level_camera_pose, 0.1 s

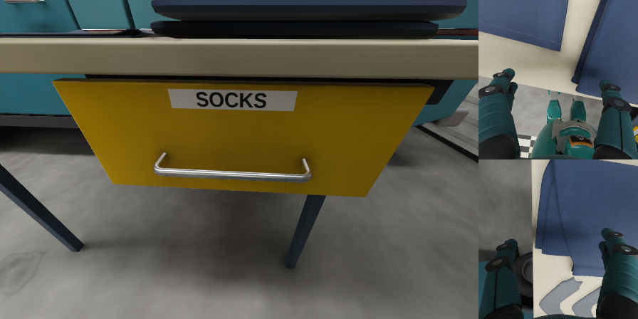R 176 -89 315, 0 100 0, -99 0 -11, 126, tips 0 -75 146, 12 74 147, -12 74 147. L -126 -65 247, 0 100 0, 99 0 11, 126, tips 0 75 145, 12 -74 147, -12 -74 147. Base. Head -7 36. Camera 804, 0 59 81, 100 0 0
R544478329500600500401500489126t500500500i500500500m500500500 L469484312500600500599500511126t500500500i500500500m500500500 B500500500 E500500

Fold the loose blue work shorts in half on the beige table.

hold
